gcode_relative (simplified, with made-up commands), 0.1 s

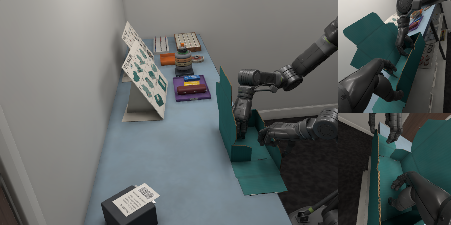R 469 -41 917, 0 -1 -100, 53 85 -1, 25, tips 15 25 124, 23 64 125, 6 66 125, -9 40 66, -21 39 59. L 413 146 974, 21 -20 -96, -69 67 -29, 60, tips 15 -9 124, 24 -84 125, 6 -85 125, -10 -40 66, -21 -39 60. Base. Camera 747 1003 1617, 1 -88 -48, -100 4 -8

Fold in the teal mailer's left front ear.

T1 G91 G1 X0.0 Y0.0 Z0.0 A0.0 B0.0 C0.0 S38.3
T2 G91 G1 X13.5 Y-4.8 Z0.7 A-0.1 B-0.2 C-1.2 S60.0
